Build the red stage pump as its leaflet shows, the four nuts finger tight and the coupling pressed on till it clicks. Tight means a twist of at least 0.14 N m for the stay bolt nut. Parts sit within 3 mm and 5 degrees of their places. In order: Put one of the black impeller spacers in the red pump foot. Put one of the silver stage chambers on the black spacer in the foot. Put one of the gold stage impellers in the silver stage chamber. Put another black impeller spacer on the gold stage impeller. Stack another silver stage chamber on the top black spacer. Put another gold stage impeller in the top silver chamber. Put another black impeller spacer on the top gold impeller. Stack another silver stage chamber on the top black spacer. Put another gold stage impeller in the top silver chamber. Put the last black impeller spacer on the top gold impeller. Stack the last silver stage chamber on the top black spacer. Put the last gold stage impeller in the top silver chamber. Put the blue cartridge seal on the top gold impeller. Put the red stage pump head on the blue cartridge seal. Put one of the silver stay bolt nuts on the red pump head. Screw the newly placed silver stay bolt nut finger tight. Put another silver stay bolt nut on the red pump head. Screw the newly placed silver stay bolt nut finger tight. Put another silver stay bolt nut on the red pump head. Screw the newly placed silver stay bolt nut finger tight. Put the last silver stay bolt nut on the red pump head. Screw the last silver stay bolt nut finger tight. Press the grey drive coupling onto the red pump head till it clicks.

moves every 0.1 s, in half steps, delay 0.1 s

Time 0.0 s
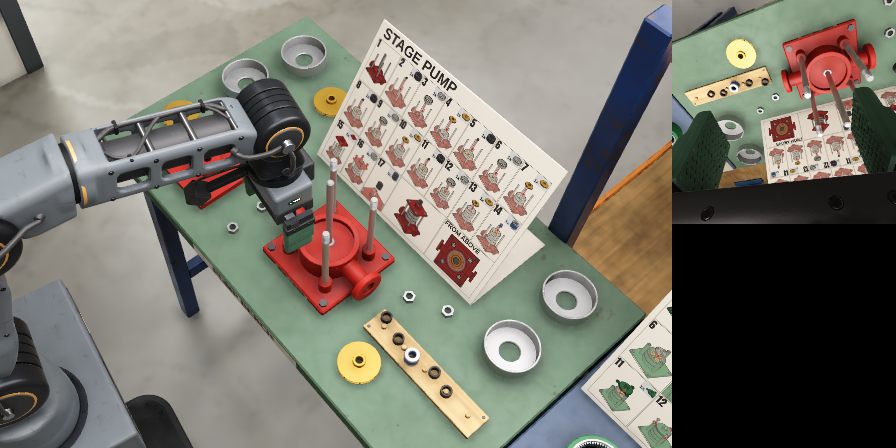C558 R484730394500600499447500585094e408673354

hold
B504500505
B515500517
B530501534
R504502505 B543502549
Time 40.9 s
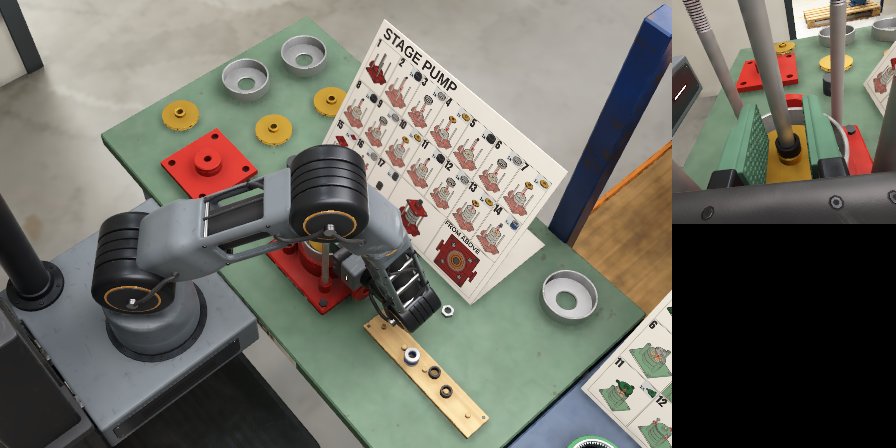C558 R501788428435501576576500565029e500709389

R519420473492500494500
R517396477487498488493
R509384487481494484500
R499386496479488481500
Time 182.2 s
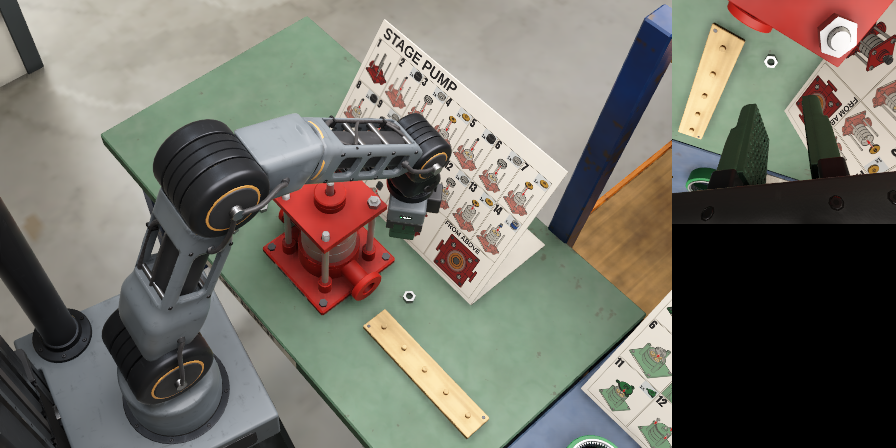C558 R530770414499600500506500600029e468677372

R514548485500408497500
R511550488500408500500
R509552489499410498500
R511554491499410498500
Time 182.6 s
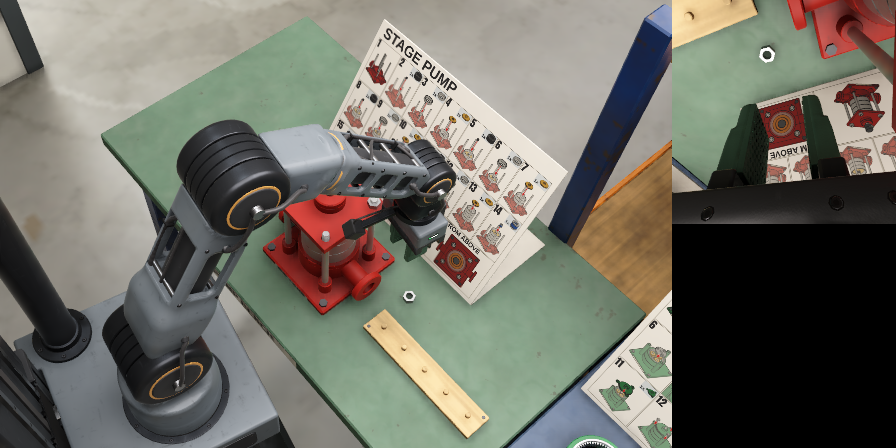C558 R532781411499600500441500580029e474680374

R509554489500408500500
R508556491500408500500
R506556492499410498500
R508556493500408497500
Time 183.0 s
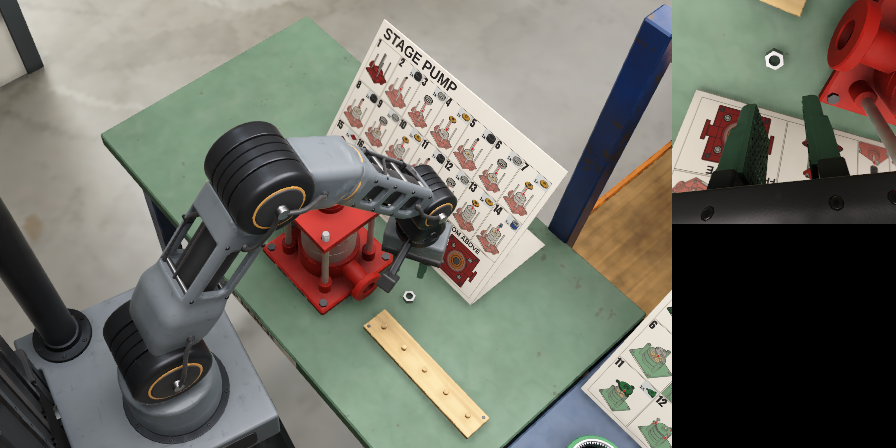C558 R534793409499600499403500524029e480684377

R508558493500408500500
R506558492500410500500
R506550495500422500500
R505538496499438498500
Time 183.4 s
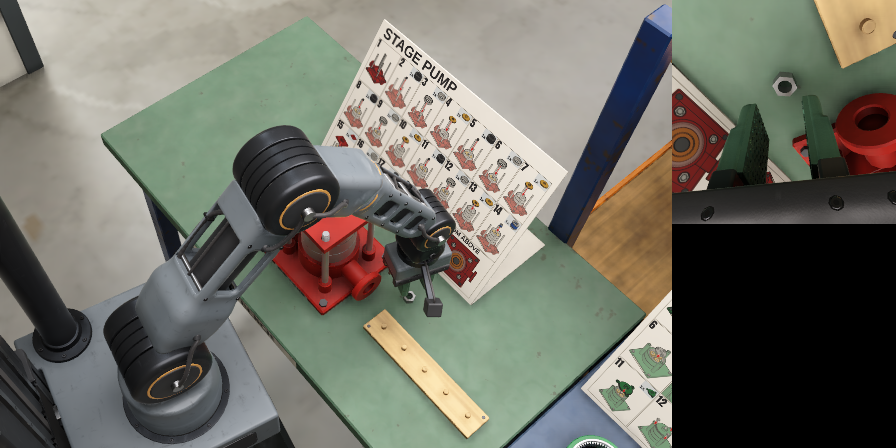C558 R536806408500600499410499457029e487689380

R503522497500464497500
hold
R499500498500500500500
hold
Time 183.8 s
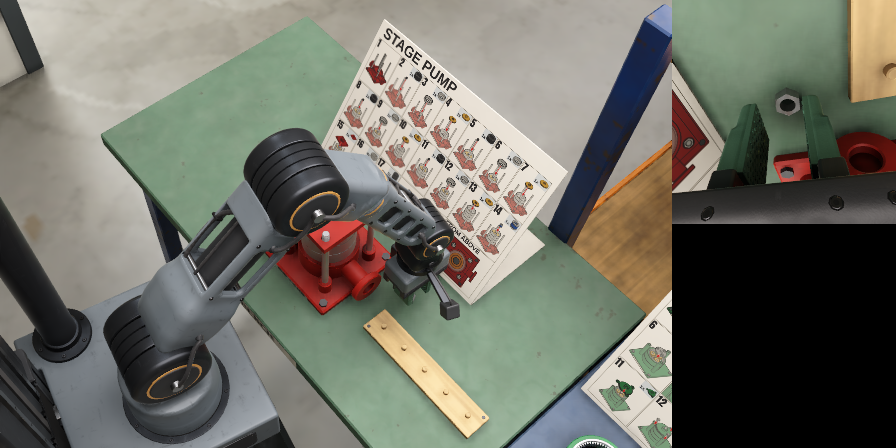C558 R536810407501600499421500438029e490692381

R500502500
R499510498500508500500
R497522497500514500500
R497530497
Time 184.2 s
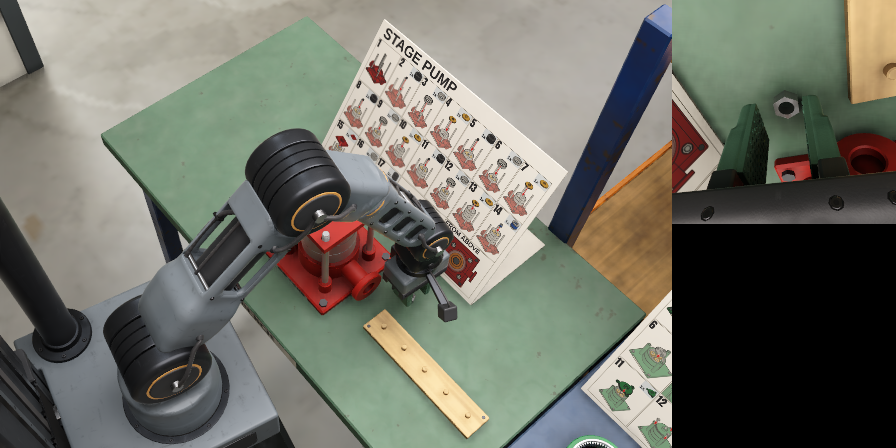C558 R536811407501600499419500442029e491693382

R499528498
R500516500
hold
hold
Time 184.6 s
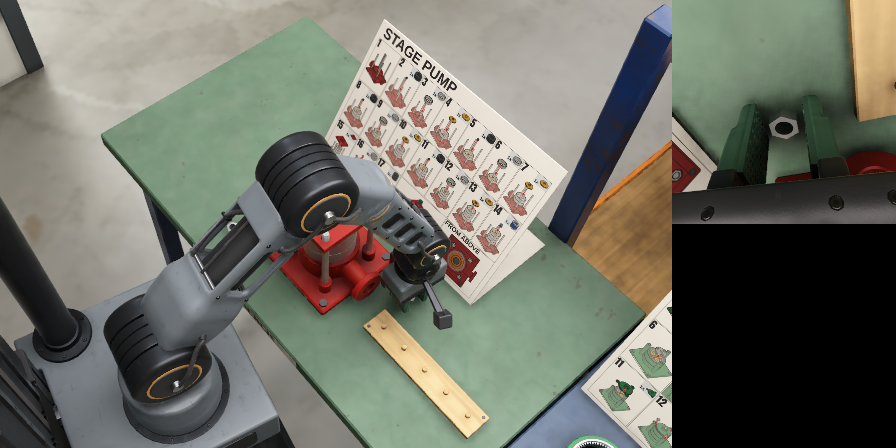C558 R536816407501600499417500444029e493696383

R500500500500502500471
hold
hold
hold
hold
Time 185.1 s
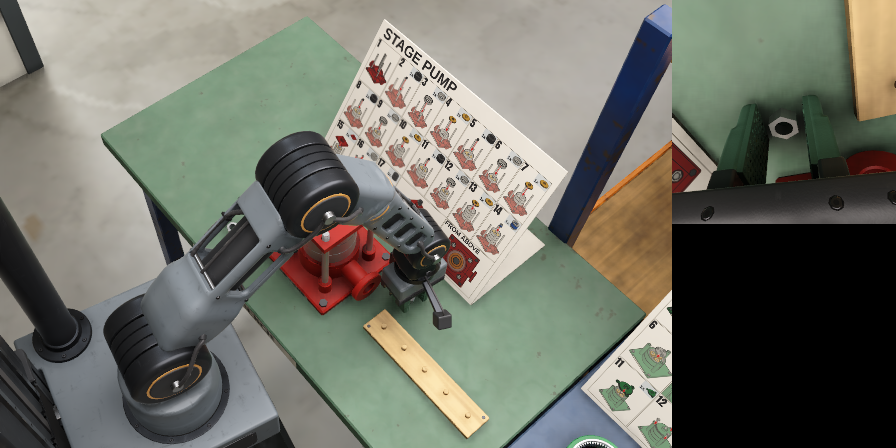C558 R536816407501600499417500444029e493696383

hold
hold
hold
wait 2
R497478500500496500500
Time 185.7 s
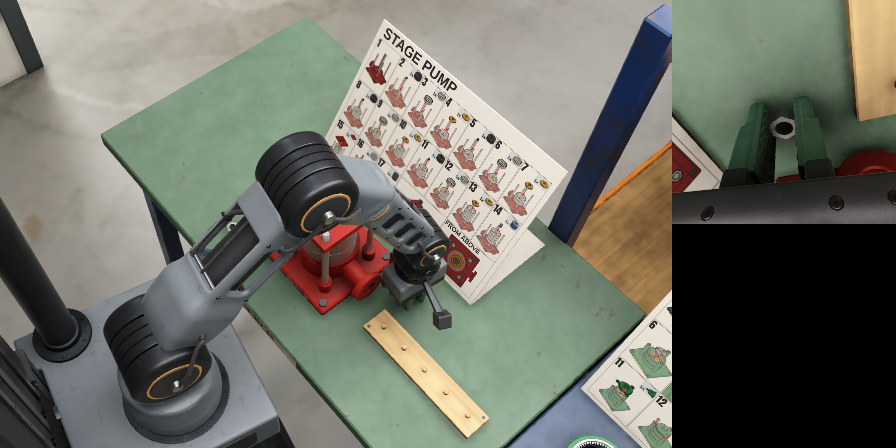C558 R536816407501600499417500444018e493696383

R490454498500488500500
R475428495500466500500
R461410494500444500500
R452398494500434500500
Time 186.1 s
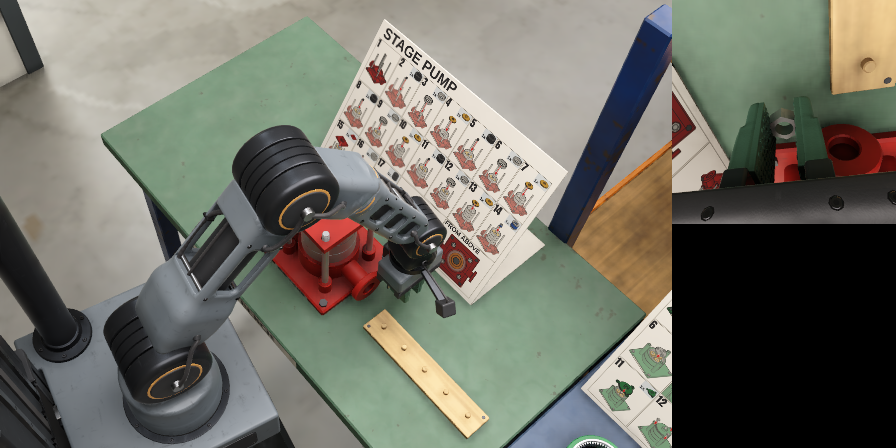C558 R532804406501600500429500430018e487689380

R449394493498430501500
R448394495498430501500
R445394497498434501500
R440396501498442501500
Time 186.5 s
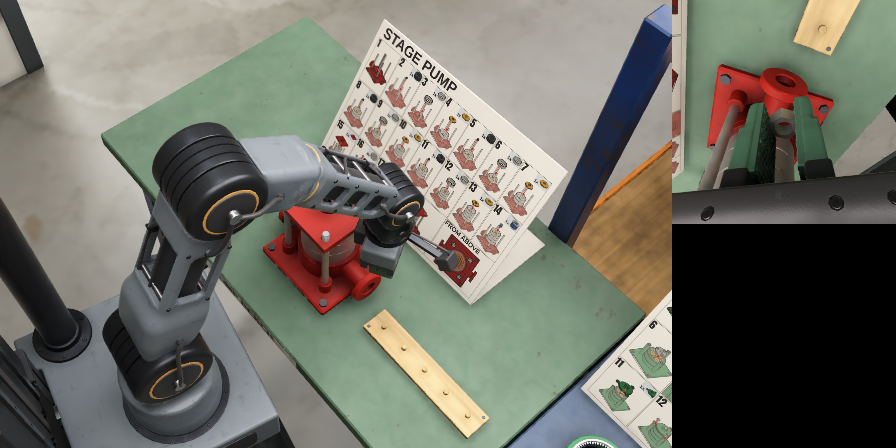C558 R521781405501600500472500404018e468677371

R435402511500450503500
R427418529500466503500
R420438548501476502500
R415464563500458500500
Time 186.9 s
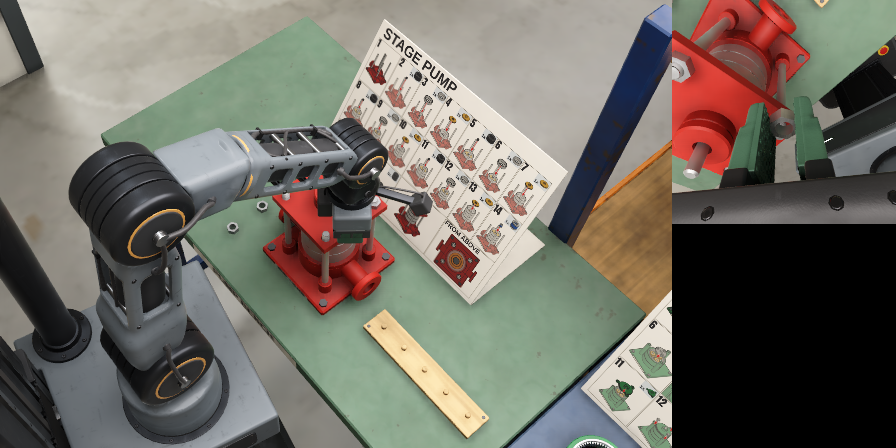C558 R506761409501600500504500400018e450672360

R417486572498434501500
R422502572500422503500
R431510567501420502500
R450518549501430502500
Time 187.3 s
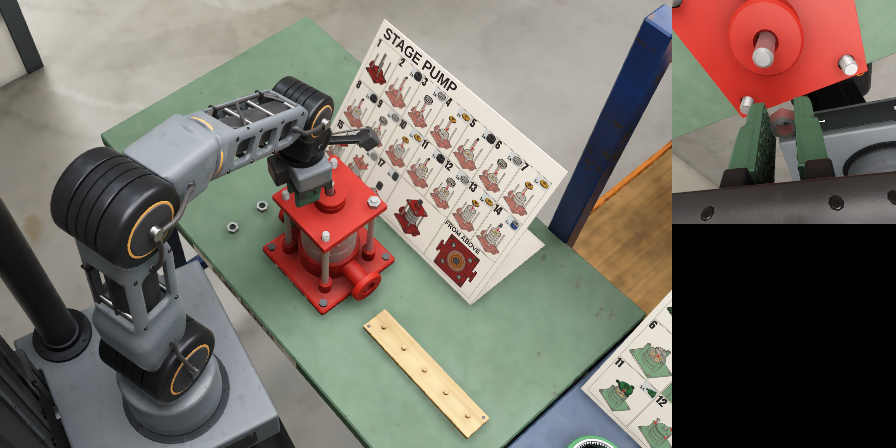C558 R489759424501600500551499414018e446672359

R471524528501448502500
R488518513501472502500
hold
hold
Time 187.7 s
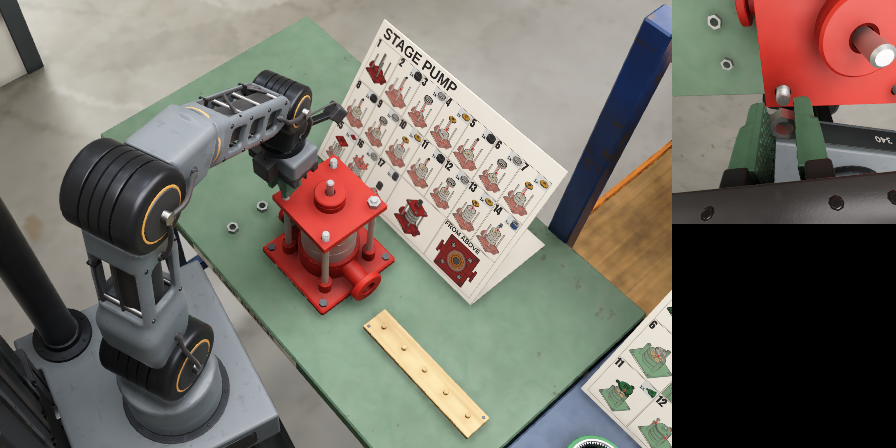C558 R483763429500600500575500434018e448672362

hold
R501514502
R503526503
R503526503
R502520499
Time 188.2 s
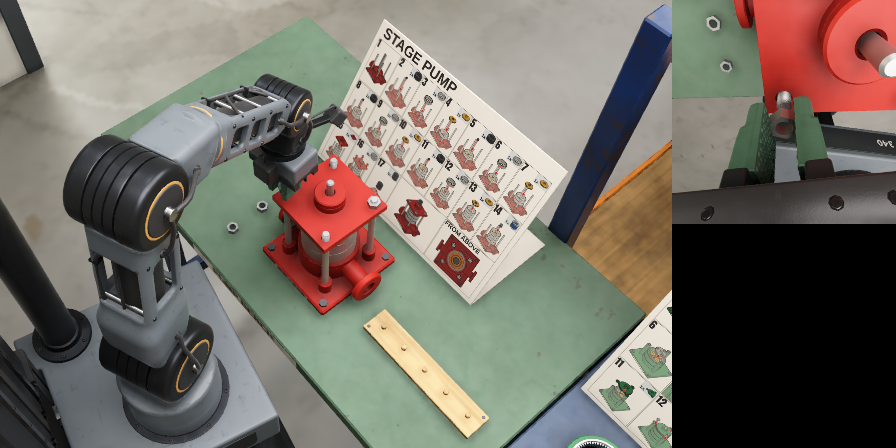C558 R483765429500600500575500434018e449672364

R502518499
R500516500
hold
hold
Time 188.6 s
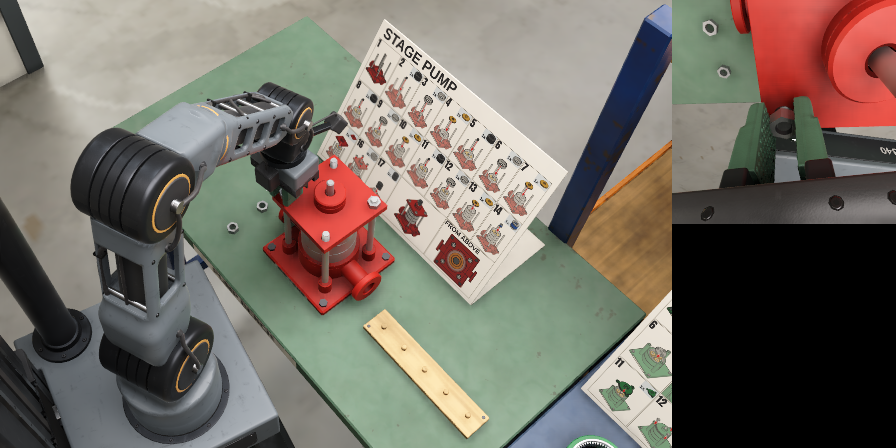C558 R483769430500600500575500434018e450672366

R500504500500546500500
R500504500500592500500
R500504500500608500500
R500504500500610500500
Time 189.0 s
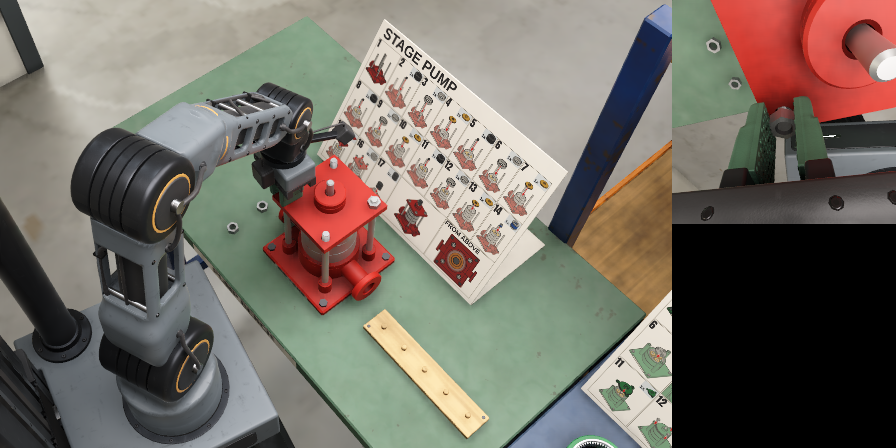C558 R483769429501600500549500413018e450672366

R500504500501612502500
R500504500501612502500
R498504501501610502500
R500504503501610502500
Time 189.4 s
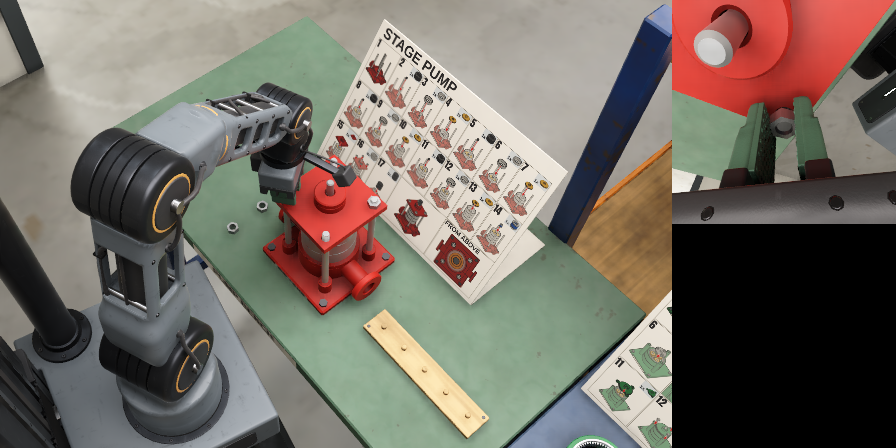C558 R483769429501600500469500405018e450672366

R500504503501612502500
R500504503501612502500
R500504503501612502500
R501504502501612502500
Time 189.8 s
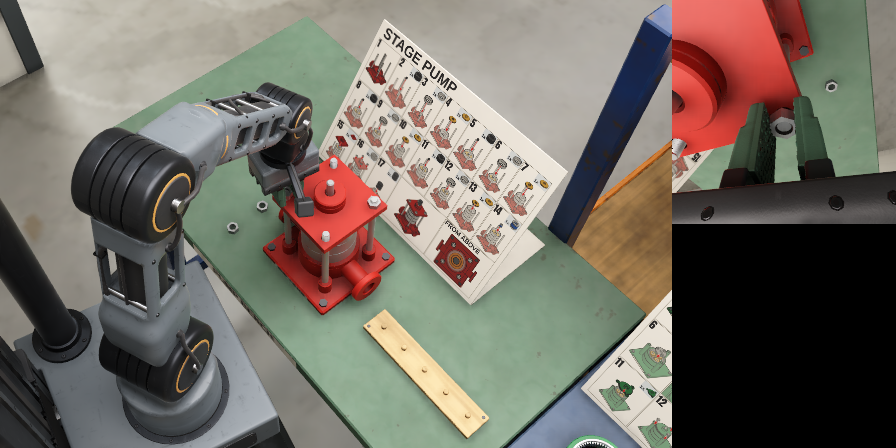C558 R483769429501600499409500459018e450672366

R503504503501610502500
R503504503501610502500
R503504503501612502500
R503504503501612502500
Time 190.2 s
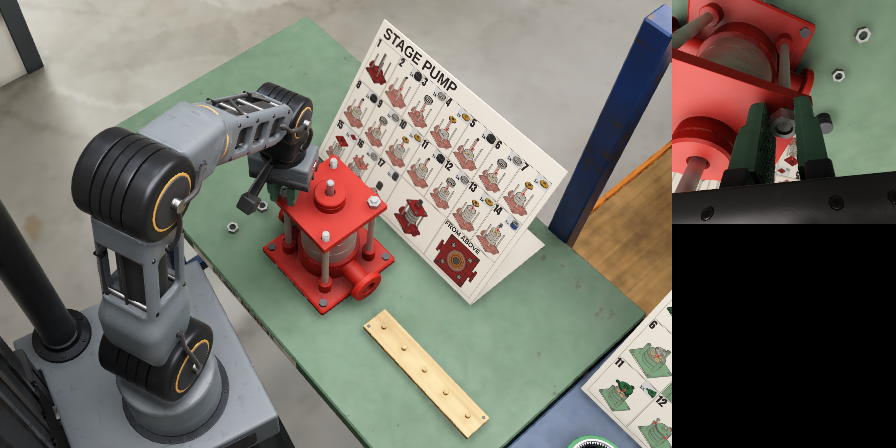C558 R483769429500600499408500539018e450672367

R503504503501612502500
R503504503501612502500
R504504502501610502500
R504504502501610502500
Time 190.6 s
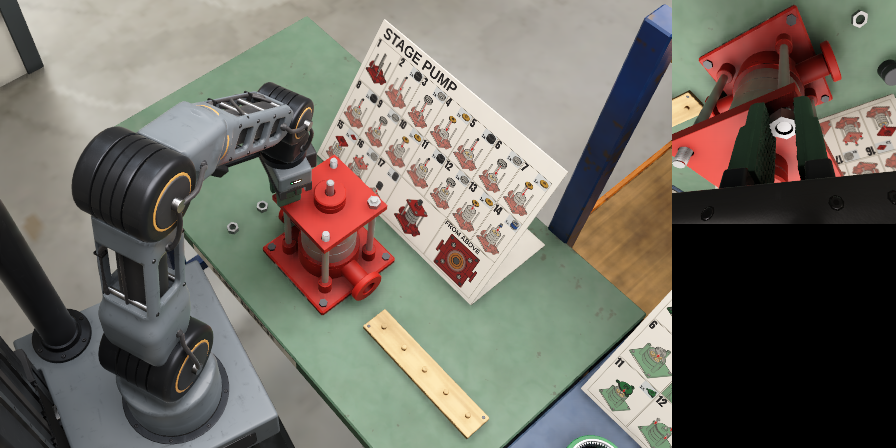C558 R483770429499600499468500595018e450673367

R504504502500612500500
R503504500500610500500
R503504500500610500500
R503504500500612500500
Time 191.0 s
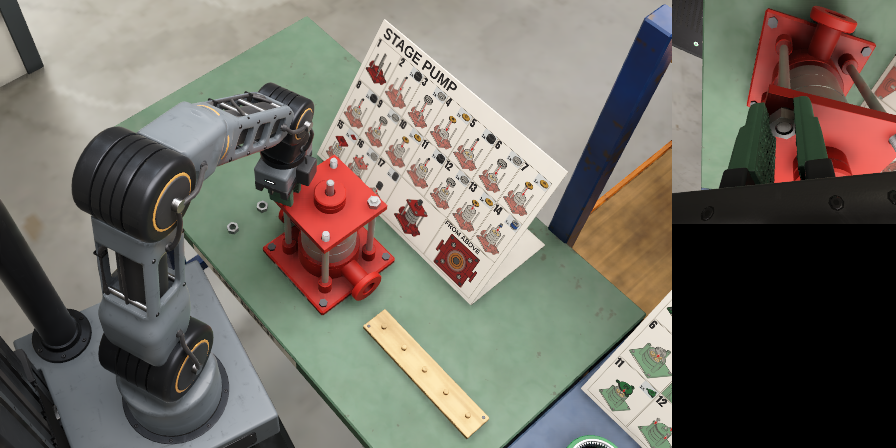C558 R483770429499600500548500588018e450672367

R503504500500612500500
R503504500500610500500
R503504500500612500500
R502504499500604500510
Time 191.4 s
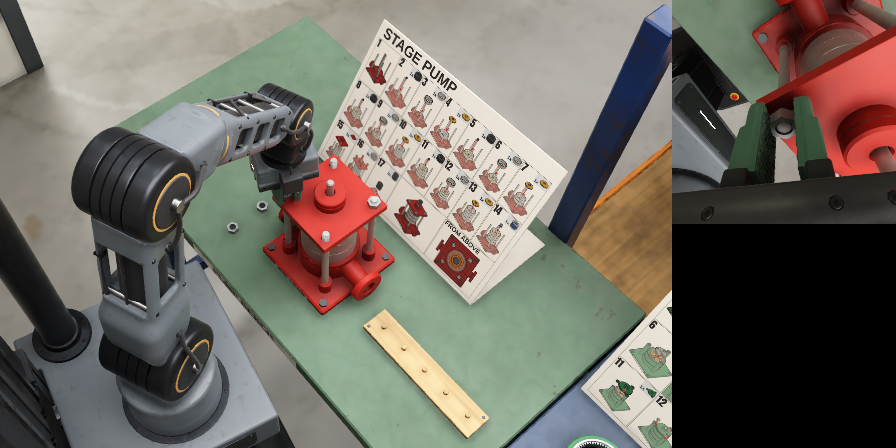C558 R483770430500600500597500523018e450672366

R502504499500564500500
R502504499500524500500
hold
hold
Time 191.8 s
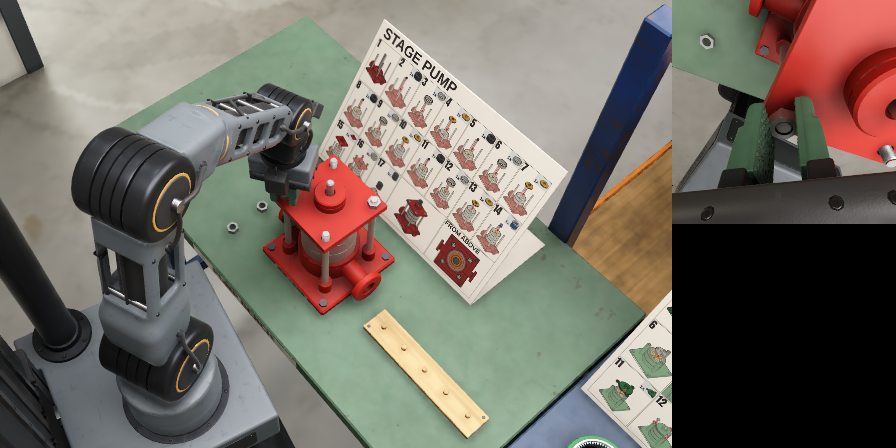C558 R483770429500600500597500474024e450672366

hold
R500498500500492500500
R500498500500452500500
R500496500500408500500
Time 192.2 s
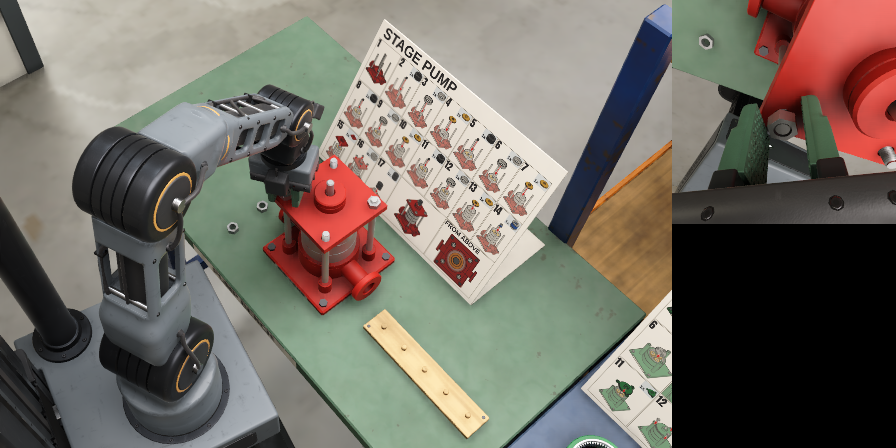C558 R484770429500600500597500476028e450672367

R500496500500388500500
R500498500500386500500
R500500500500386500500
R500502500500384500500
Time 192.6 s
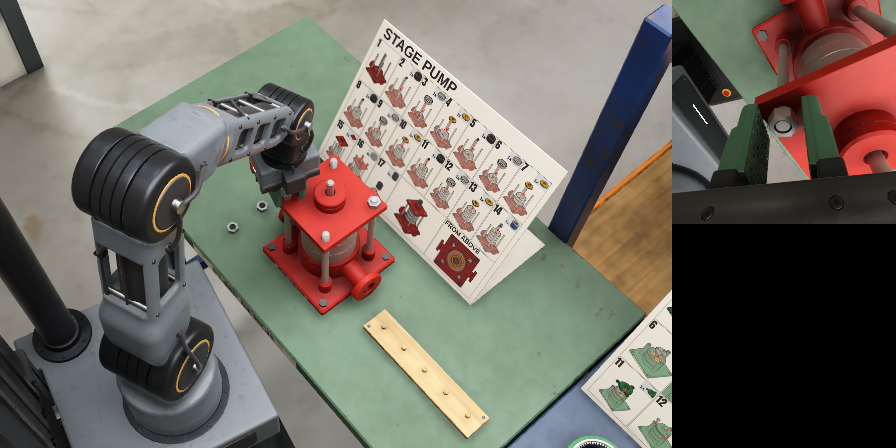C558 R483769429500600500586500550028e450672366

R500502500502384499500
R500500500502386499500
R500498500499386498500
R500500500499384498500
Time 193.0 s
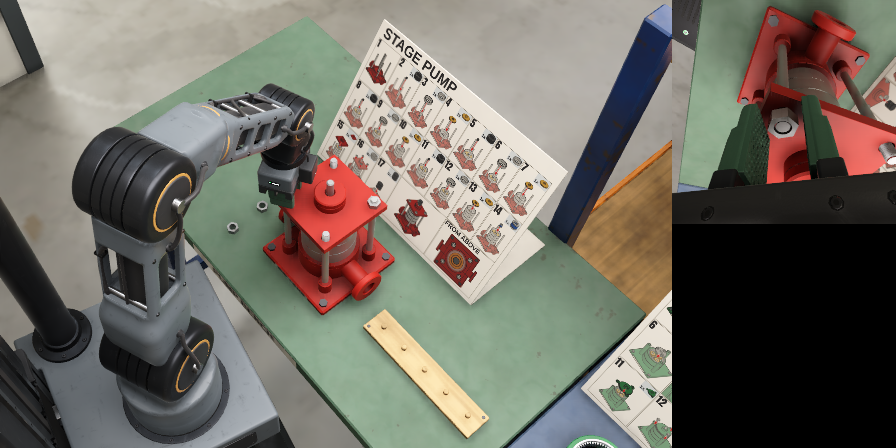C558 R483770429499600501517499599028e450672366

R500502500500384500500
R502500499500386500500
R502500499499386498500
R500500500499384498500
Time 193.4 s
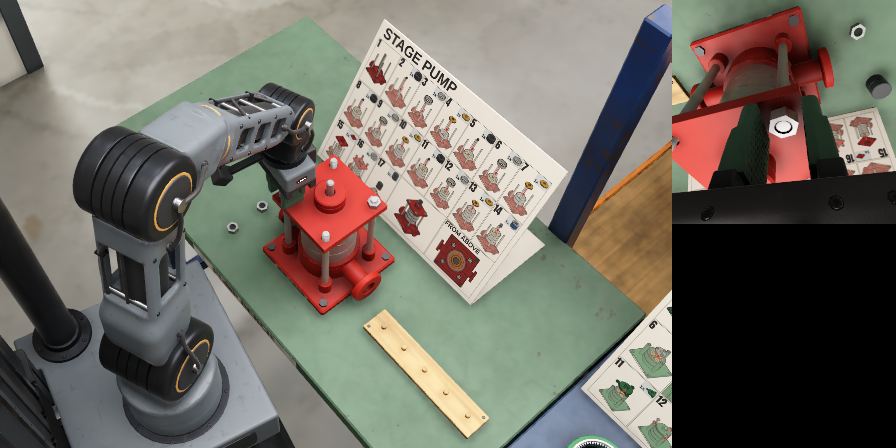C558 R483770429499600500435500576028e450673367

R500500500500386500500
R500500500500386500500
R500500500500384500500
R500500500500384500500
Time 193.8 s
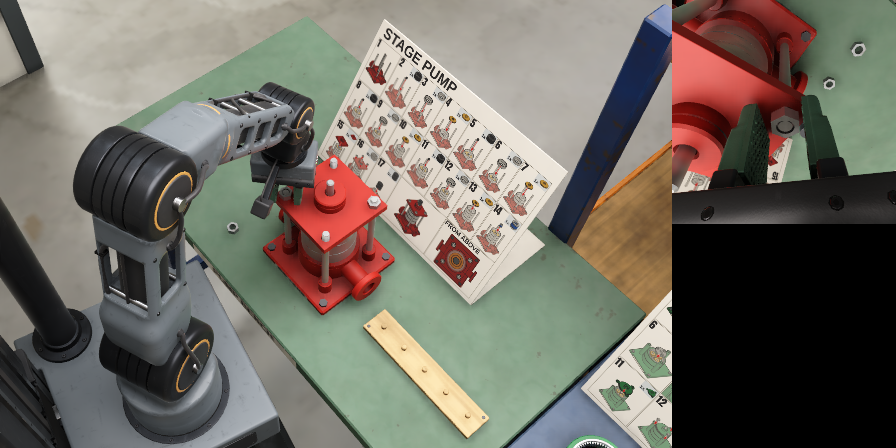C558 R484770429500600499400500500028e450673367

R500500500502386499500
R500500500502386499500
R500500500499384498500
R500500500499386498500
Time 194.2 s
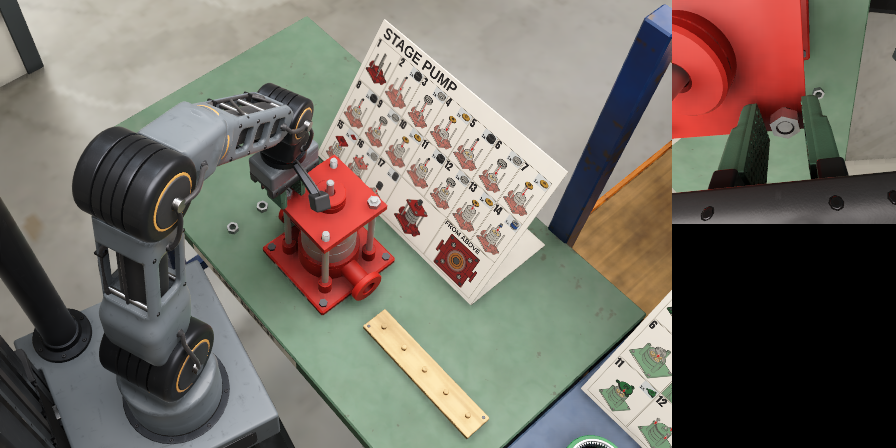C558 R483770429500600500436500423028e450672367

R500500500500386500500
R500498500500392500472
R500500500500432500500
R500500500
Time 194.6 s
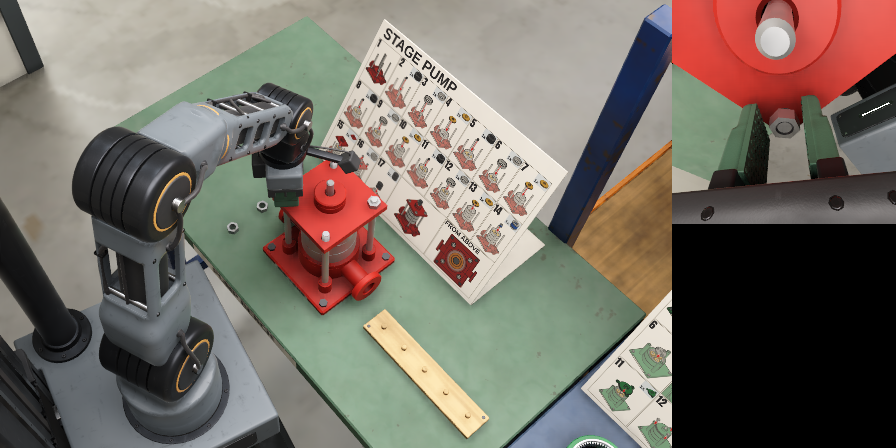C558 R483770429500600500516500401028e450672367

hold
hold
hold
hold
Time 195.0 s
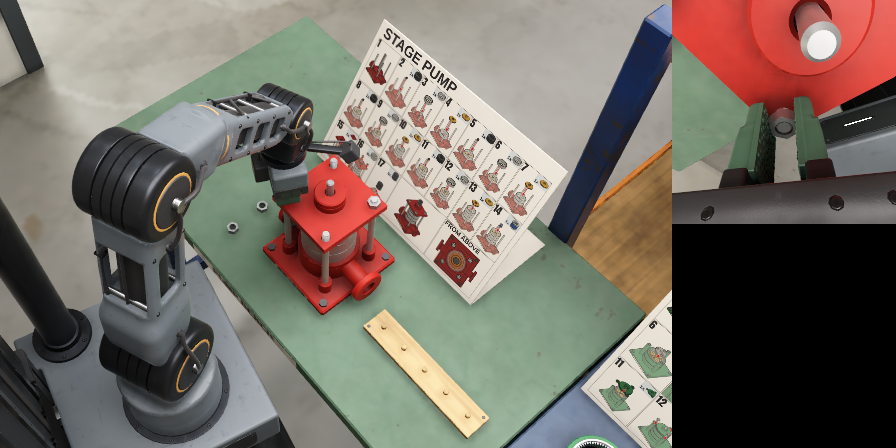C558 R483770429500600500526500403018e450672367

hold
R500500500500548500500
R500500500500596500500
R500500500500614500500
R501500502500614500500
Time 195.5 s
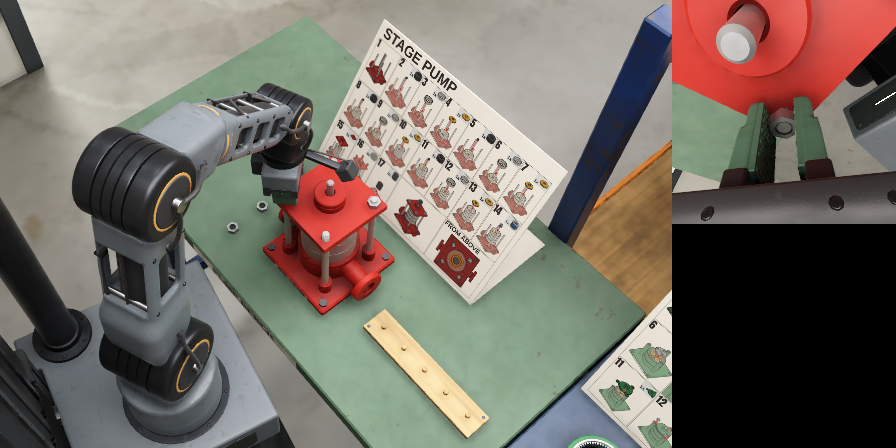C558 R483770429501600499480500402018e450672367

R501500502501614502500
R501500502501614502500
R501500502500616500500
R501500502500616500500
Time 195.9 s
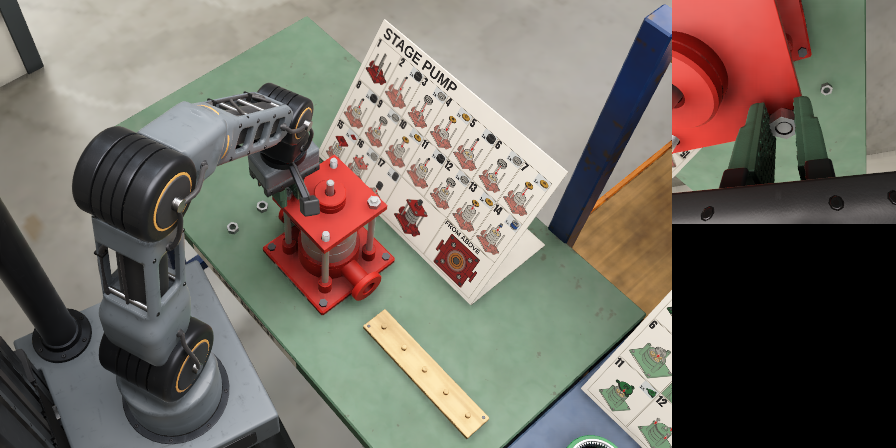C558 R483770429500600499412500452018e450673367

R501500502501616502500
R501500502501616502500
R501500502501616502500
R501500502501614502500
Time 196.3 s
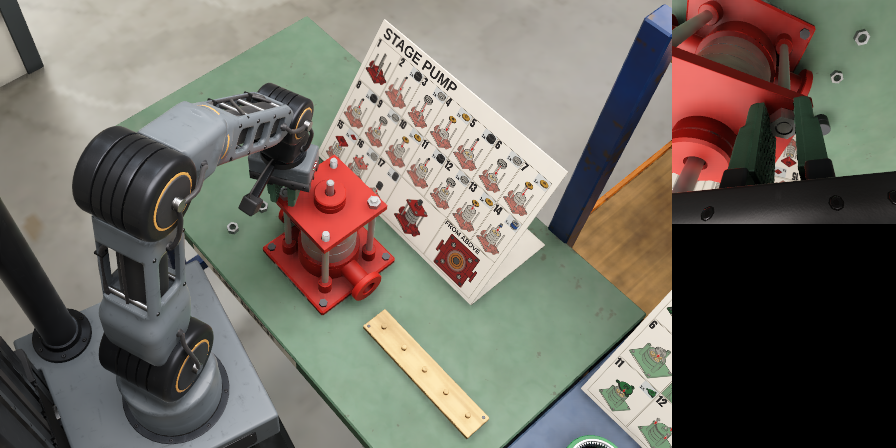C558 R483770429500600499407500537018e450673367

R503500503501614502500
R503500503501616502500
R503500503501616502500
R503500503501616502500
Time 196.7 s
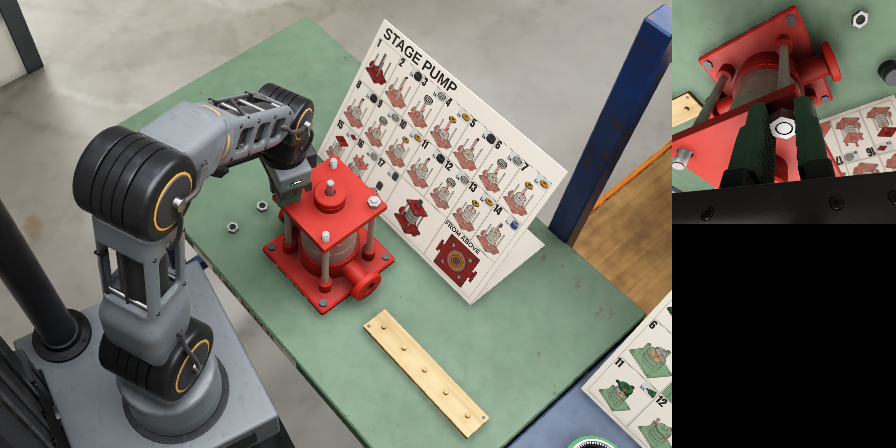C558 R483770429499600499469500595018e450673367

R504500502500614500500
R503500500500614500500
R503500500502616499500
R503500500500616500500
